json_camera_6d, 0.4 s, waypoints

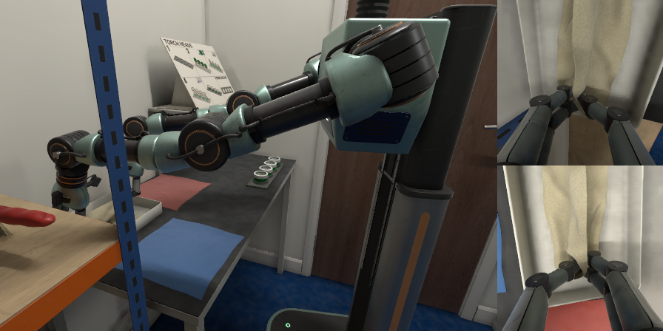R -392 108 841, -27 94 19, -91 -31 26, 0, tips 0 -5 144, 12 1 146, -12 0 147. L -455 163 680, -32 85 42, 89 42 -18, 0, tips 0 0 144, 12 -5 147, -12 -1 145. Base. Camera 1216, 3 -94 -34
{"right": {"position": [-0.392, 0.108, 0.841], "rotation": [-0.307, 0.104, -0.946, -0.913, -0.313, 0.262], "gripper": 0.000, "thumb": [0.000, -0.005, 0.144], "index": [0.012, 0.001, 0.146], "middle": [-0.012, 0.000, 0.147]}, "left": {"position": [-0.455, 0.163, 0.680], "rotation": [0.331, -0.313, 0.890, 0.888, 0.424, -0.181], "gripper": 0.000, "thumb": [0.000, 0.000, 0.144], "index": [0.012, -0.005, 0.147], "middle": [-0.012, -0.001, 0.145]}, "base": [0.000, 0.000, 0.000]}

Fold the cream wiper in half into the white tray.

{"right": {"position": [-0.379, 0.128, 0.843], "rotation": [-0.308, 0.077, -0.948, -0.923, -0.265, 0.279], "gripper": 0.000, "thumb": [0.000, 0.022, 0.127], "index": [0.012, -0.022, 0.132], "middle": [-0.012, -0.023, 0.132]}, "left": {"position": [-0.442, 0.182, 0.681], "rotation": [0.331, -0.309, 0.892, 0.903, 0.378, -0.204], "gripper": 0.000, "thumb": [0.000, -0.027, 0.125], "index": [0.012, 0.020, 0.133], "middle": [-0.012, 0.020, 0.133]}, "base": [0.000, 0.000, 0.000]}
